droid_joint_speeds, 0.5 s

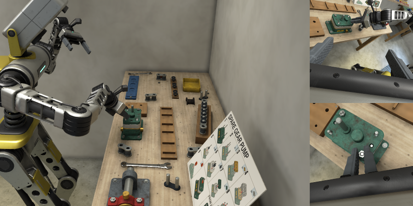R joints 81 29 -95 113 -131 58 53, 453 22 113, 45 42 -79, 67 -74 -1, 12. L joints -22 50 85 143 -47 92 14, 220 271 350, 54 -70 -47, -59 -71 37, 110. Torso joints 420. Base. Camera 519 -1202 826, 5 88 -47, 100 -5 2

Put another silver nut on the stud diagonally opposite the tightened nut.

[-0.02, 0.00, -0.01, -0.01, -0.02, -0.01, 0.00, 0.80, 0.00, 0.00, 0.00, 0.00, 0.00, 0.00, 0.00, 0.00, 0.000, 0.000, 0.000, 0.000]
